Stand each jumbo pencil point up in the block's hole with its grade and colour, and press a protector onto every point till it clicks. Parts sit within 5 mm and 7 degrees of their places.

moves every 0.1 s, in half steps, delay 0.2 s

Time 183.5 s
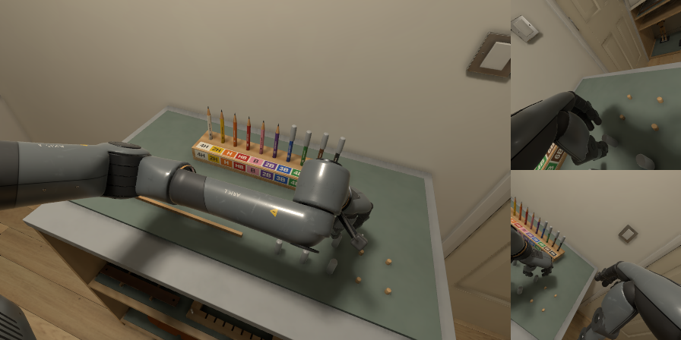C544 R587557293500600501532500595096t517487622i529606623m506607625r482607621e564532184 L554622335501600507417505444025t517473624i525432625m506432624r487460566e444585337

L500534498i500505500m500504500
L498526500t500495500i500505500m500505500
L500516500t500495500i500505500m500505500
L500508500t500495500i500505500m500505500
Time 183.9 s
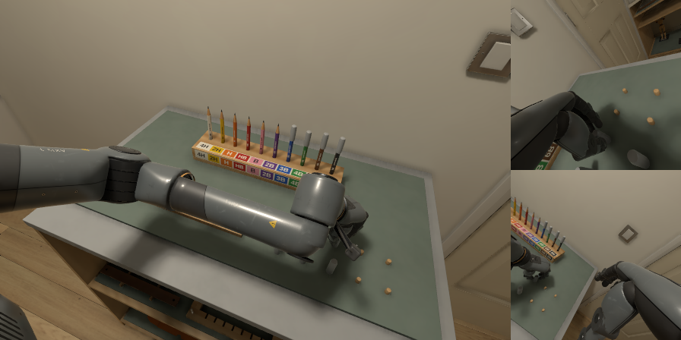C544 R587557293500600501532500595096t517487622i529606623m506607625r482607621e564532184 L553630335501600507417504444015t517468624i525438625m506436624r487460566e443588335

Lt500497500i499505500m500505500
Lt500497499i500501500m500501500
Lt500493498i500502499m500502499r500500499
Lt500492497i500502498r500500497
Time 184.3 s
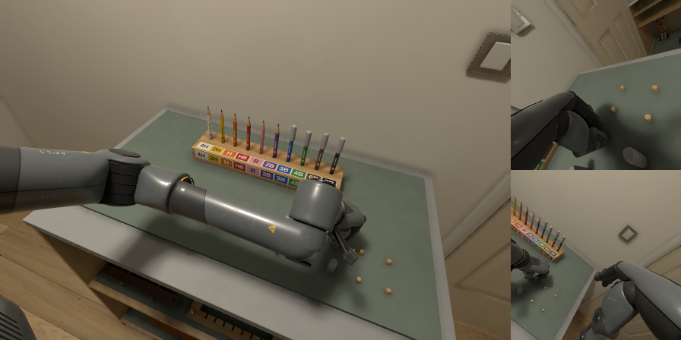C544 R587557293500600501532499595096t517487622i529606623m506607625r482607621e564532184 L554631335501600507417505444008t517466624i524442625m506441625r487460566e443588335

L500500500t500491497i500505498m500504498
L500494500t501492498r500500497
L498484502t501493498r500500497
L493468509
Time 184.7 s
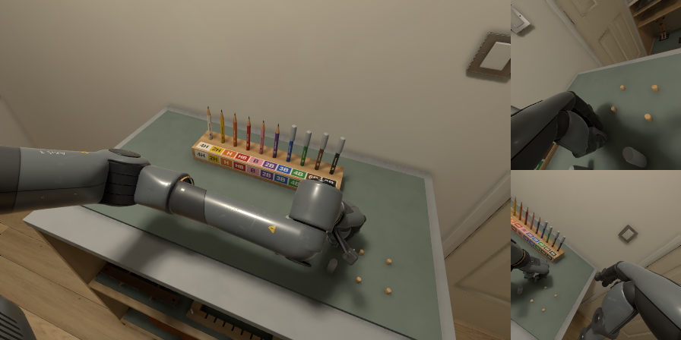C544 R587557293500600501532500595096t517487622i529606623m506607625r482607621e564532184 L554631335501600507417505444006t517464623i525442624m506440625r487460564e443588335

L489454518r500500497
L477440536t501494499i500503500r500499498e480476529
L465432550
L457426563
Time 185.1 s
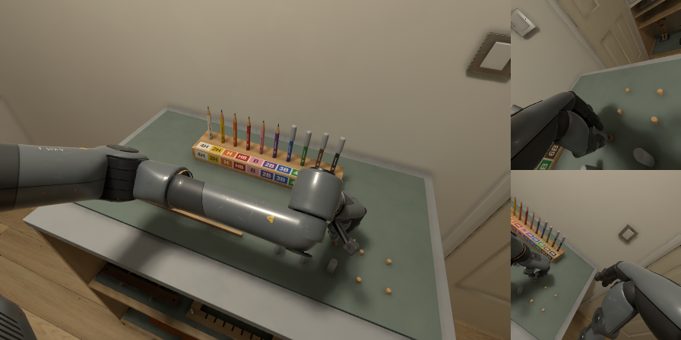C544 R587557293500600501532500595096t517487622i529606623m506607625r482607621e564532184 L552623338501600507417505444006t517464624i524442624m506440625r487460560e441585339

L452426572i500503499
L449430577
L447436579
L444444584e448466528
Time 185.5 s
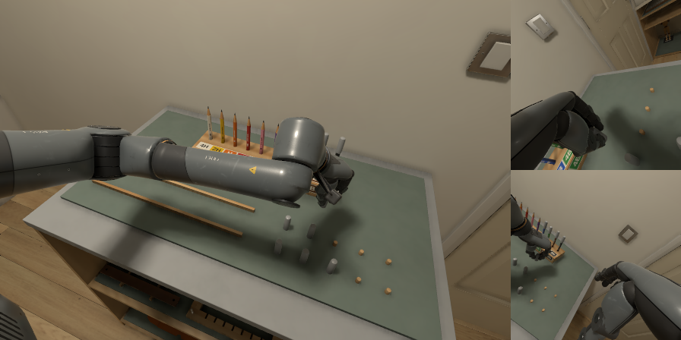C544 R587557294500600501532500595096t517487622i529606623m506607625r482607621e564532184 L542607352501600507417505444007t517465624i524442625m506440624r487459559e431579346

L443454588
L441458590
L441462590
L447466591t502492498i500503499
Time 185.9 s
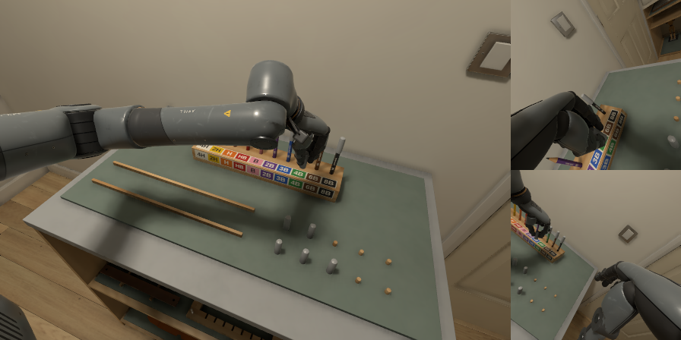C544 R587557293500600501532499595096t517487622i529606623m506607625r482607621e564532184 L530595371501600507417505444007t517465624i524442625m506440624r487459559e420572351

L459472587i500504499
L476480579r500499499
L490488566
L499496547t501492497
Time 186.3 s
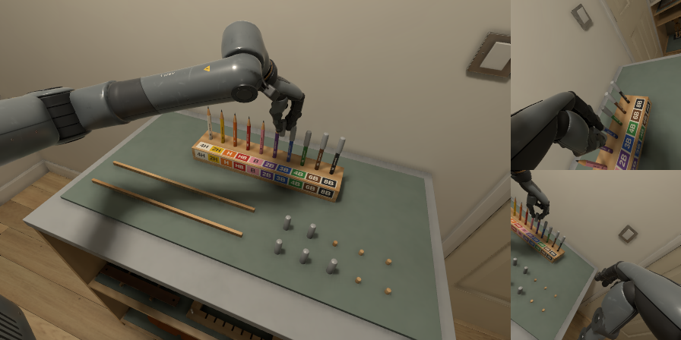C544 R587557294500600501532499595096t517487622i529606623m506607625r482607621e564532184 L519588390501600507417505444006t517464624i524442625m506440624r487459559e414567353

L506500527
Lt501493498
Lt500495498i500503498m500503499
L498500500r500501501
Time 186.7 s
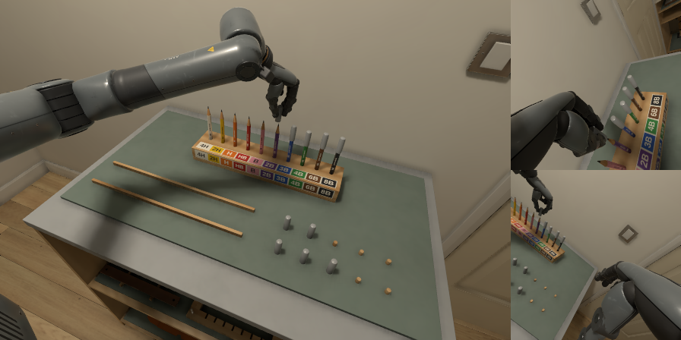C544 R587557294500600501532500595096t517487622i529606623m506607625r482607621e564532184 L519588399501600506417504444006t517464624i524442625m506440624r487458559e417566354

Li500503499
hold
hold
L502506500
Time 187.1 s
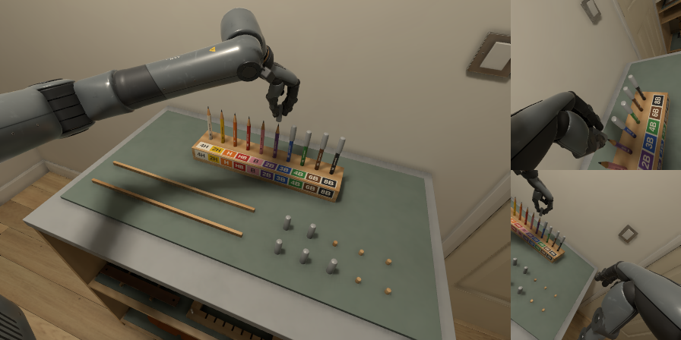C544 R587557293500600501532500595096t517487622i529606623m506607625r482607621e564532184 L519588399501600507417505444007t517465623i524442625m506440625r487459559e416566354

L502512500
L500520500
L500524500
L500528498
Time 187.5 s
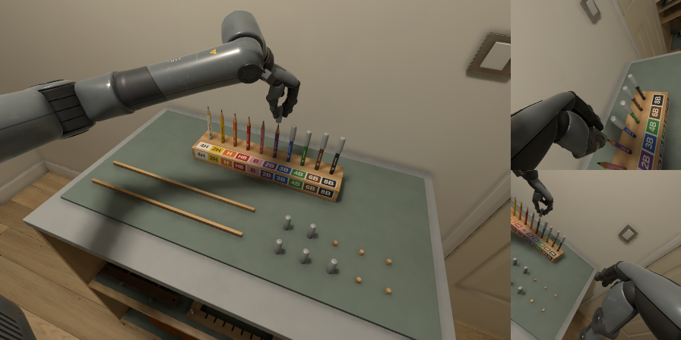C544 R587557293500600501532500595096t517487622i529606623m506607625r482607621e564532184 L519589399501600507417505444007t517465623i524442625m506440625r487459559e416567354

L500528498
L500524498
L500516500
L500508500
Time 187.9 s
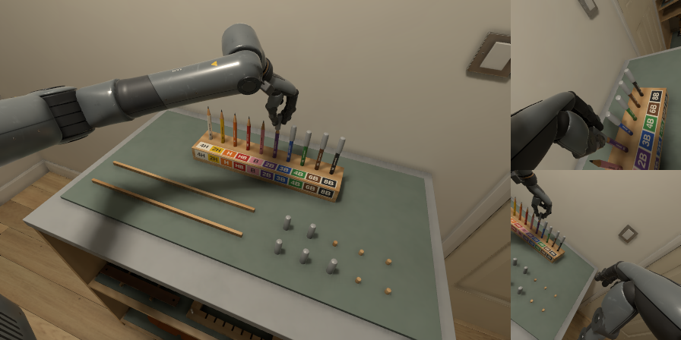C544 R587557294500600501532500595096t517487622i529606623m506607625r482607621e564532184 L519596399501600507417504444007t517465623i524442625m506440625r487459559e416570353

hold
hold
Lt501496499i500502499m500502499r500500501
L500496500t500499500i500501500m500501500r500500501
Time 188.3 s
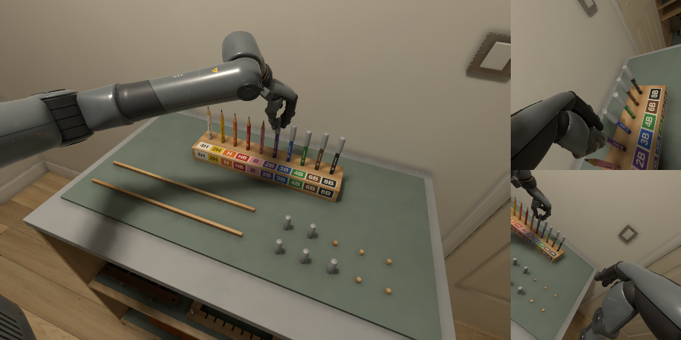C544 R587557293500600501532500595096t517487622i529606623m506607625r482607621e564532184 L519597399501600507417505444007t517465623i524442625m506440625r487459559e416570353

L500488500t500501500i500499500m500499500r500500499e499490504
L500480498t500501500i500499500m500498500r500500499e499484506
L499468494t500502500i500498500m500498500
L498462486t500502500i500497500m500497500
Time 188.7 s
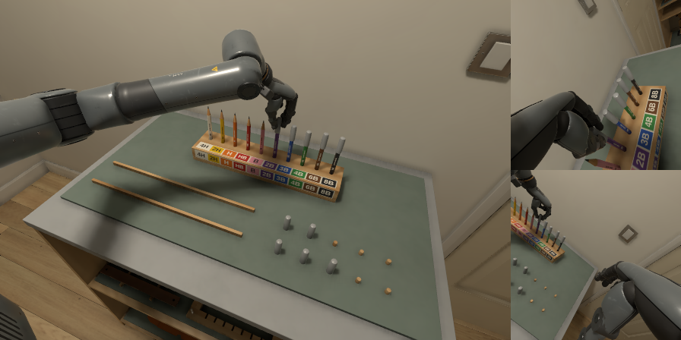C544 R587557294500600501532500595096t517487622i529606623m506607625r482607621e564532184 L519595399501600507417505444009t517466624i525441625m506439625r487459560e415568353

L498464462t500505500i501492500m500495500r500500501
L500474437t500510500i501488500m500490500r500501504
L507494412500500502500i501491500m500493500r500501505
L516512392r500501505
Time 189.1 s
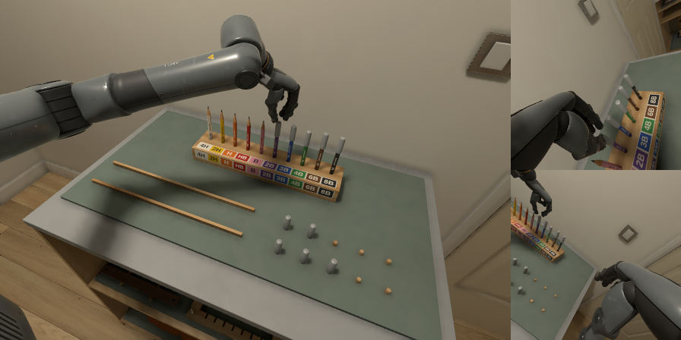C544 R587557294500600501532500595096t517487622i529606623m506607625r482607621e564532184 L519588393501600507418505444017t517469624i525436625m506435625r487459560e414567354

L529530386r500500504
L541538386
L547544387
L550546389
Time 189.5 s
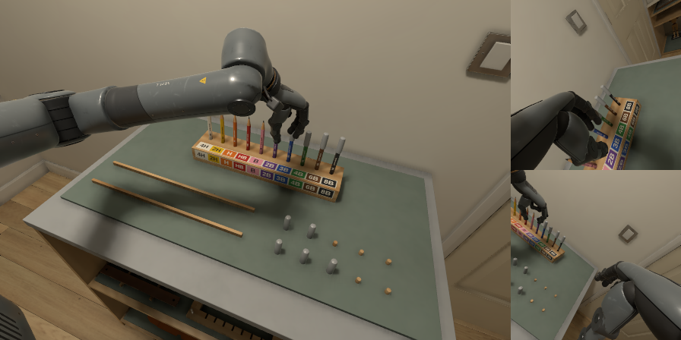C544 R587557293500600501532500595096t517487622i529606623m506607625r482607621e564532184 L524592370501600507418505444031t517477624i526429625m506429625r487460566e418573351

L550548391
L550550391e557528475
L548554393e556526471
L545558400e553528463
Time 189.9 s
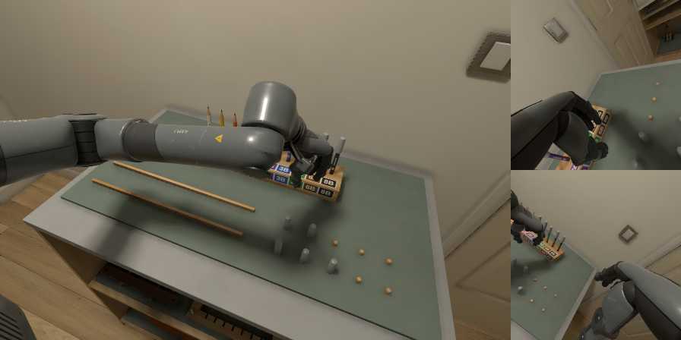C544 R587557293500600500532500595096t517487622i529606623m506607625r482607621e564532184 L535602346500600507417504444031t517477624i526429625m506429625r487460566e430580346

L541558411e547528462
L535552424498502498500e539524466
L524536446
L513522468
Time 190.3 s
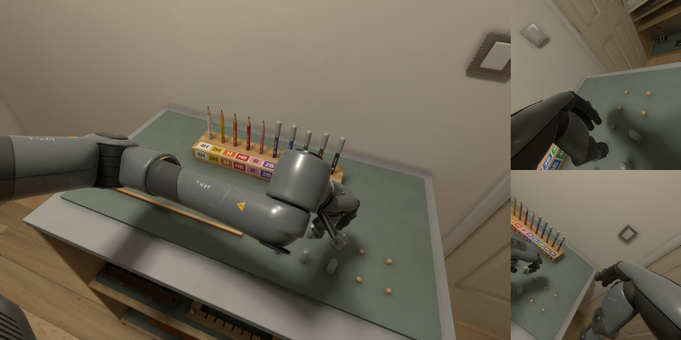C544 R587557293500600501532500595096t517487622i529606623m506607625r482607621e564532184 L545615325500600507417504444031t517477624i526429625m506429625r487460566e441586338

L504512485
hold
hold
hold
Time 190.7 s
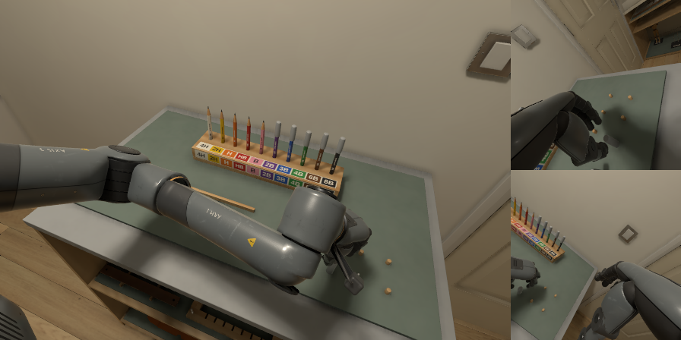C544 R587557293500600501532500595096t517487622i529606623m506607625r482607621e564532184 L547619318501600507417504444031t517477624i526429625m506429625r487460566e443587336

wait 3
L500500502
hold
L500500500
hold
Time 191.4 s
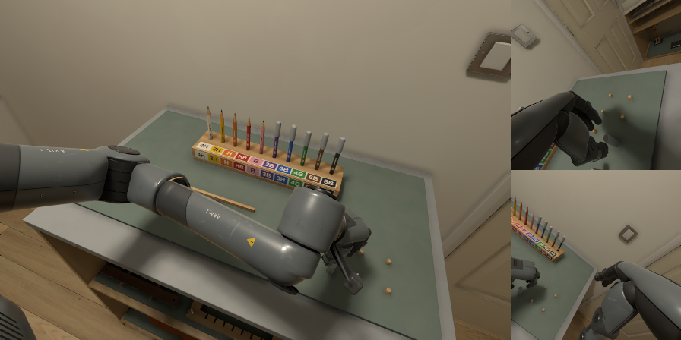C544 R587557293500600501532500595096t517487622i529606623m506607625r482607621e564532184 L547619319501600506417504444031t517477624i526429625m506429625r487460566e443587336

Lt500496500i500504500m500503500
L500508500t500494500i499506500m500505500
L500516500t500494500i499506500m500505500
L500528500t500495500i499506500m500505500
L500536500t500495500i499506500m500505500
L500538500t500495500i499507500m500505500
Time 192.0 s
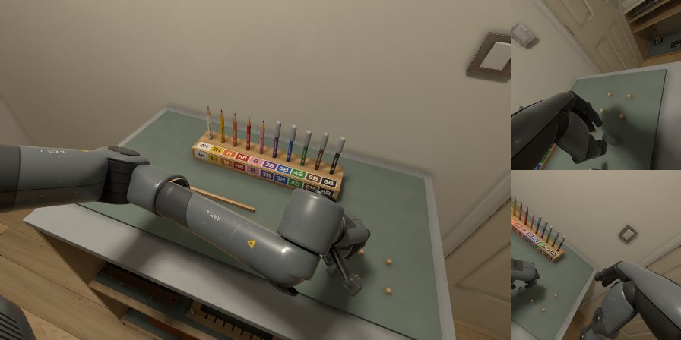C544 R587557293500600501532500595096t517487622i529606623m506607625r482607621e564532184 L547622319501600506417504444021t517472624i525435625m506434625r487460566e442588335

L500534500t500495500i499507500m500506500
L500526500t500495500i499507500m500506500
L500516500t500499500i499507500m500506500
L498508500500498500500t500497499i500503499m500501499
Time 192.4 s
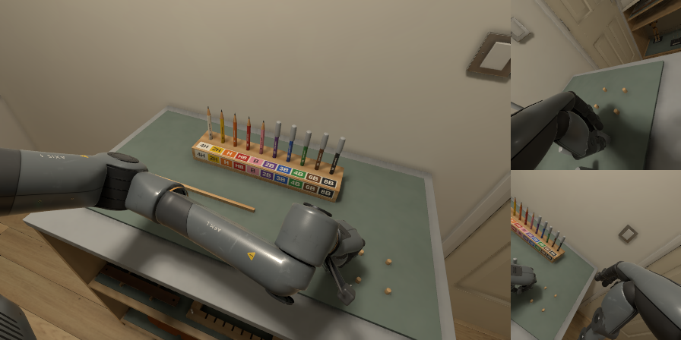C544 R587557293500600501532500595096t517487622i529606623m506607625r482607621e564532184 L547630319501600506417504445009t517467624i524442625m506440625r487460566e441591333

L498504500t501492497i500504497m500502498r500500498
Lr500500497
hold
Lt501494498i500503498r500500497
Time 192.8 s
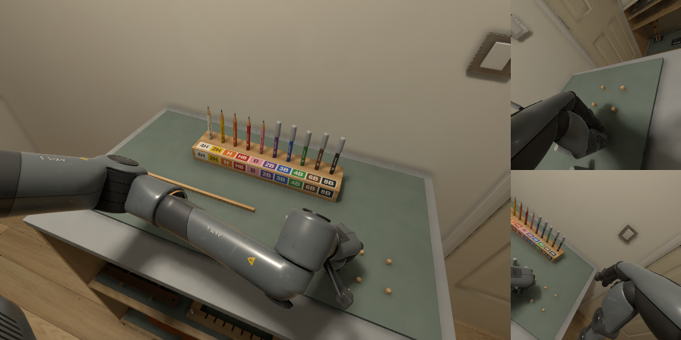C544 R587557293500600501532500595096t517487622i529606623m506607625r482607621e564532184 L547631319501600506417504444006t517466623i524444625m506441625r487460565e441591333

L500498500r500500497
L500492500
L498484502t500496499i500503499m500502499r500500497e501490508
L494470511r500499498
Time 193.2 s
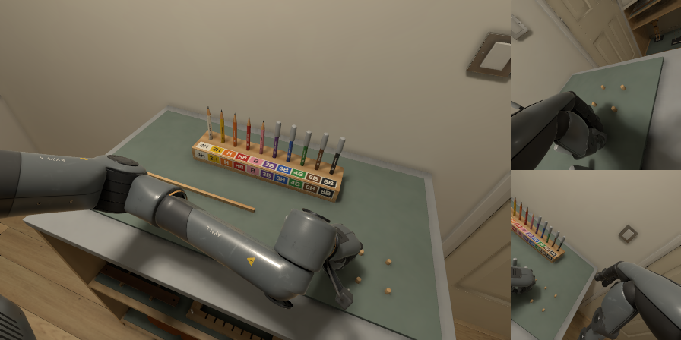C544 R587557293500600501532500595096t517487622i529606623m506607625r482607621e564532184 L547631319501600506417504444006t517465623i524444625m506441625r487460562e441591333

L488456524r500499499
L476444544
L467436562
L459434575
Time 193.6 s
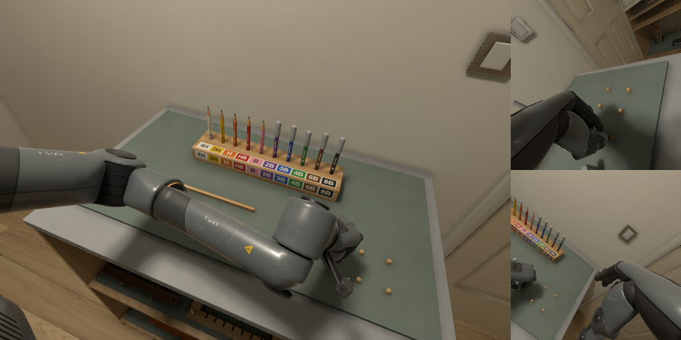C544 R587557293500600501532500595096t517487622i529606623m506607625r482607621e564532184 L545623322501600506417504444007t517466623i524444625m506441624r487459559e438588337

L453434586e448466542
L451436590e446462541
L451438590
L450448593
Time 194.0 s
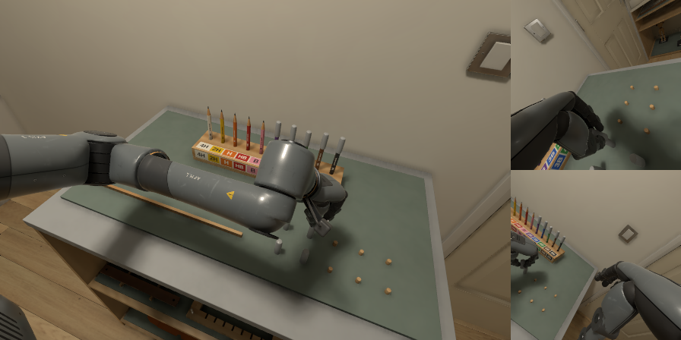C544 R587557293500600501532500595096t517487622i529606623m506607625r482607621e564532184 L536609340501600506417505444007t517466623i524444625m506441624r487459560e427581346

L448456597
L447462599
L445466602t501495499m500503499
L445468602t501494499i500504499e447464512
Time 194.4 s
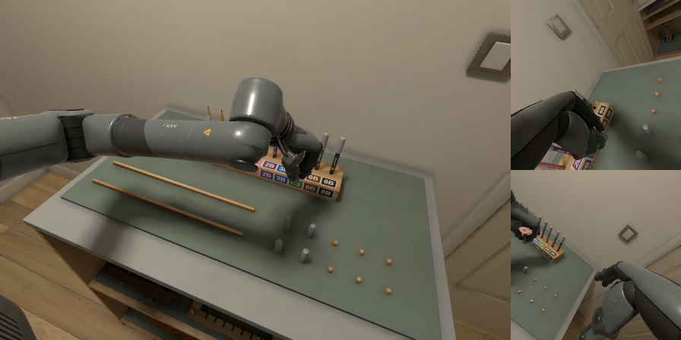C544 R587557293500600501532499595096t517487622i529606623m506607625r482607621e564532184 L525598361501600506417504444007t517466623i524444625m506441624r487459560e415574351

L447468601r500499499
L453470600
L462476597
L477484587r500500499
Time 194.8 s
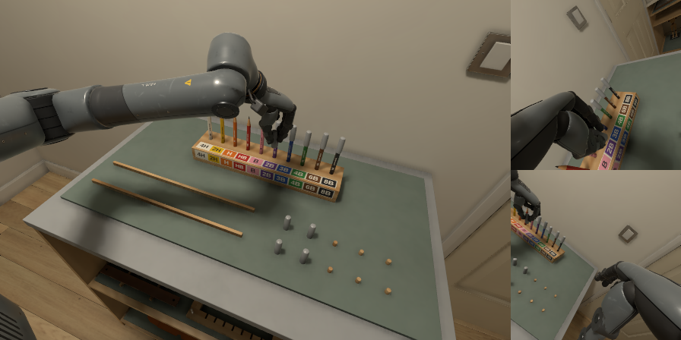C544 R587557294500600501532499595096t517487622i529606623m506607625r482607621e564532184 L513591383501600506417504444007t517465624i524444625m506441624r487458559e405567353

L491492570
L501498548
L507500529502500500500
L506500511
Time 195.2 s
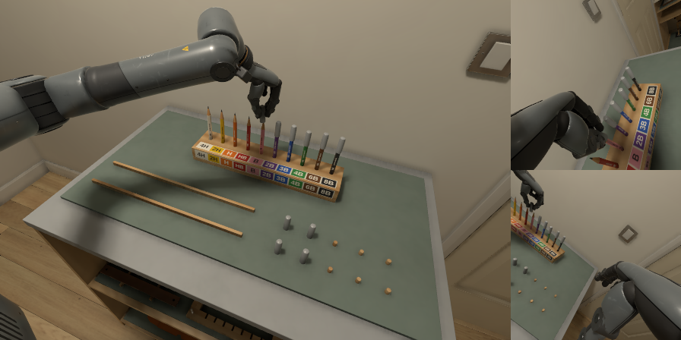C544 R587557294500600501532500595096t517487622i529606623m506607625r482607621e564532184 L508588401501600506417504444007t517465624i524444625m506441625r487458558e406564354

L502500502t500496499i500503499m500502499
Lr500500501
hold
Lr500501502
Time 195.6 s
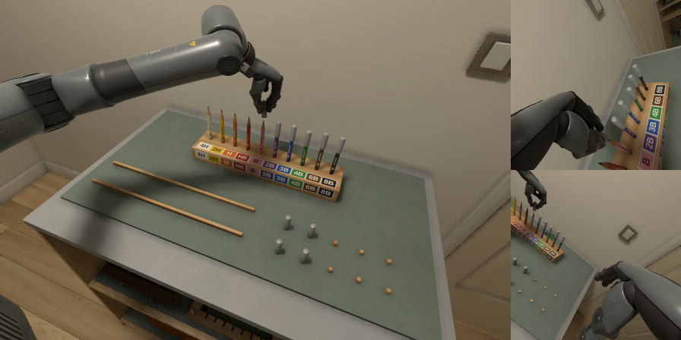C544 R587557293500600501532500595096t517487622i529606623m506607625r482607621e564532184 L509588403501600507417504444007t517466624i524444625m506441624r487458558e408564354

L500506500500500502500
L500512500
L500520500502500502500
L500526500
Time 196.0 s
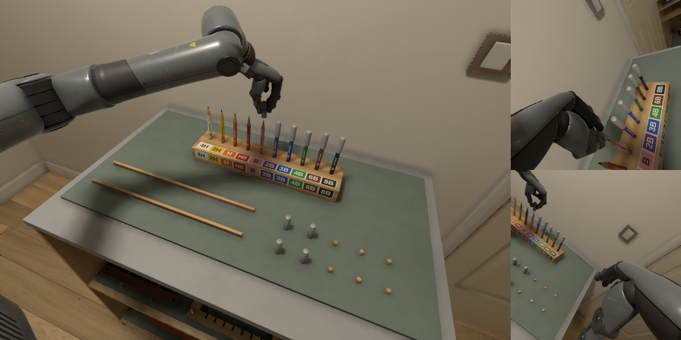C544 R587557293500600501532500595096t517487622i529606623m506607625r482607621e564532184 L509589403500600507417504444007t516466624i524444625m506441624r487459560e408565354

L500530500
L500528500
L498524500
L498516500
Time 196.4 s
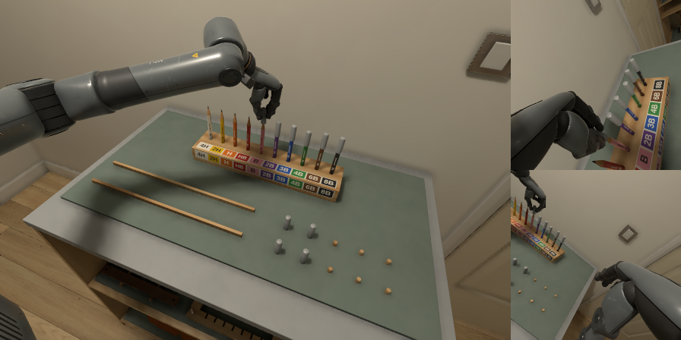C544 R587557293500600501532500595096t517487622i529606623m506607625r482607621e564532184 L509595403499600508417504444007t516466624i524444625m506441624r487459560e407567353

hold
L500502498
hold
L500500500
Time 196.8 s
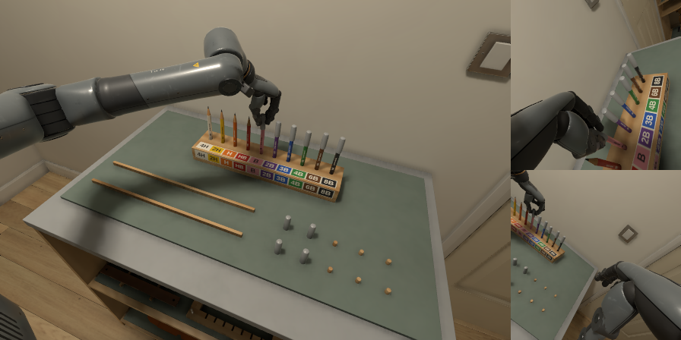C544 R587557294500600501532500595096t517487622i529606623m506607625r482607621e564532184 L509597403499600508417504444007t516466624i524444625m506441624r487459560e407568353

Lt501496499i500502499
Lt500499500i500501500m500501500
L500496500t500501500i500499500m500499500
L500488500t500502500i500499500m500498500
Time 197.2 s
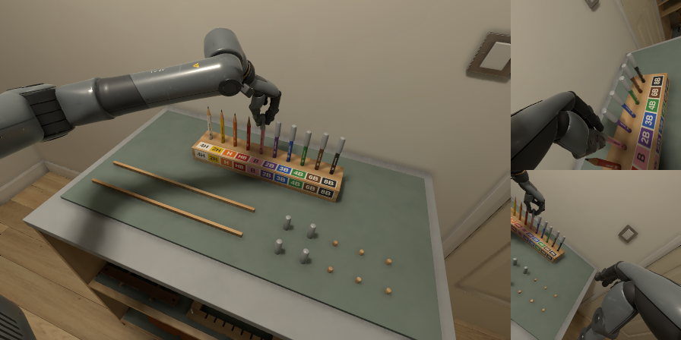C544 R587557293500600501532500595096t517487622i529606623m506607625r482607621e564532184 L509597403499600508417504444007t517466624i524444625m506441624r487459560e407568353

L500480498t500502500i500498500m500498500
L499468494t500502500i500497500m500497500
L500462486t500505500i501493500m500494500r500500501
L500464464t500510500i501487500m500489500r500501504
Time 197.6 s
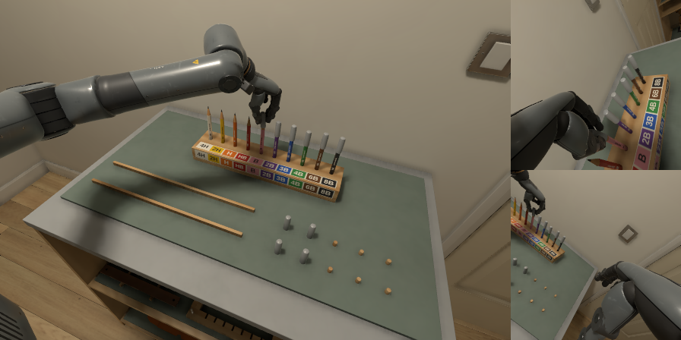C544 R587557294500600501532500595096t517487622i529606623m506607625r482607621e564532184 L509594403499600508417504444011t516468624i524442625m506439625r487459560e407567353

L504476437m500492500r500501505e486494500
L513498413r500501505
L527520399r500500503
L544538394
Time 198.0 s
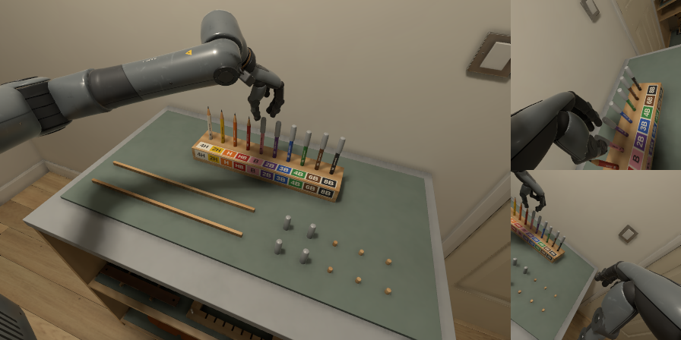C544 R587557294500600501532500595096t517487622i529606623m506607625r482607621e564532184 L510588393500600508417504444031t516477624i526430625m506429625r487460564e405566353

L555550398498500500500
L562556401
L564558401
L562560403500502498500
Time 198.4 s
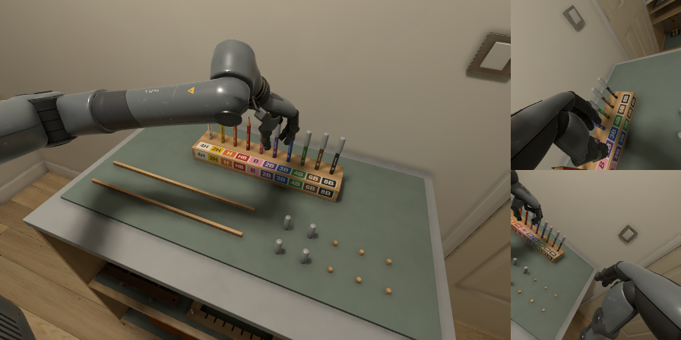C544 R587557293500600501532500595096t517487622i529606623m506607625r482607621e564532184 L520597370500600507418504444033t516478624i526428625m506429625r487460566e413574351

L559564408e555536475
L550564419498500498500e549532474
L542558433e543528475
L529544453
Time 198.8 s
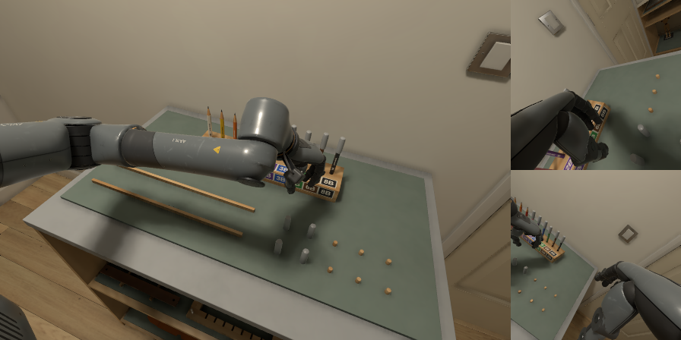C544 R587557293500600501532500595096t517487622i529606623m506607625r482607621e564532184 L534611349500600507417504444033t516478624i526428625m506429625r487460566e426582345

L518526471
L508512489
L501504496
hold
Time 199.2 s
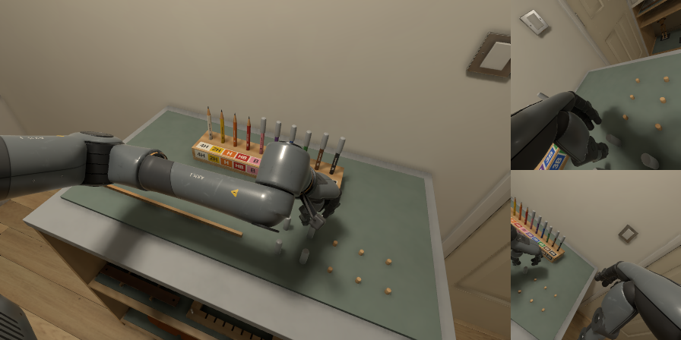C544 R587557293500600501532500595096t517487622i529606623m506607625r482607621e564532184 L539619340500600507417504444033t516478624i526428625m506429625r487460566e430585342

hold
L500506502t501495500i500504500m500503500
L500516500t501493500i499506500m500505500
L498528500i499506500m500505500
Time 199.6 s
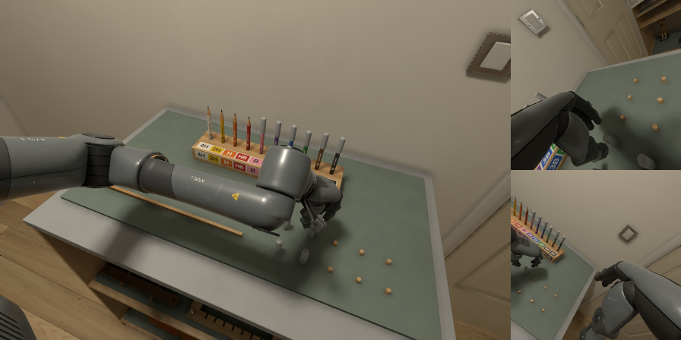C544 R587557293500600501532500595096t517487622i529606623m506607625r482607621e564532184 L539619340501600506417504444033t516478624i526428625m506429625r487460566e430585342

L498536500t500495500i499507500m500505500
L500538500t500495500i499507500m500505500
L500534500t500495500i499507500m500505500
L500526500t500495500i499507500m500505500
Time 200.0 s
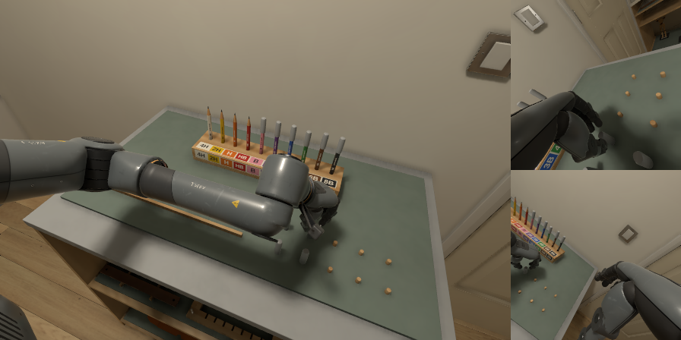C544 R587557293500600501532500595096t517487622i529606623m506607625r482607621e564532184 L539626340501600506417504444019t517471624i525436625m506435625r487460566e429588341

L500516500t500495500i499507500m500505500
Lt500495500i500502499m500505500
Lt500498500i500503499m500501500
L498504500t500494498i500505498m500502499
